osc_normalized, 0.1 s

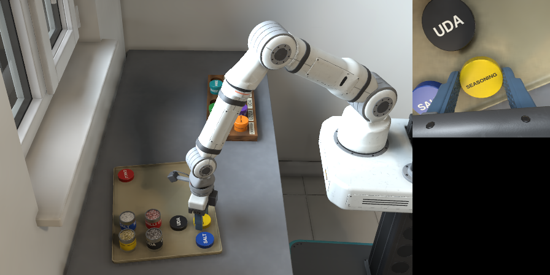R 533 209 19, -1 0 -100, -20 -98 1, 52. Base. Camera 449 1318 1196, 5 -79 -62, -100 -7 0

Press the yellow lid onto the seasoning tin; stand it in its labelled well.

[0.012, 0.008, 0.075, 0.000, 0.000, 0.000, 0.23, 0.000, 0.000, 0.000]
